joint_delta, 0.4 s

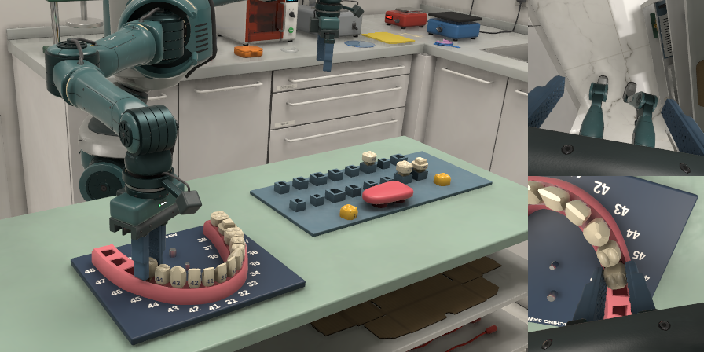R joints 91 117 -93 61 -90 89 -24, 71 -774 57, -1 0 -100, -54 -84 0, 23. L joints 98 32 -84 98 -82 99 -113, 454 112 159, 0 0 -100, 0 -100 0, 110. Torso joints 363. Base. Camera 156 -1611 560, 8 92 -39, 100 -7 5

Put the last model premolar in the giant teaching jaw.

R504499484497505488498477 L500499500499500500500500 B500500500
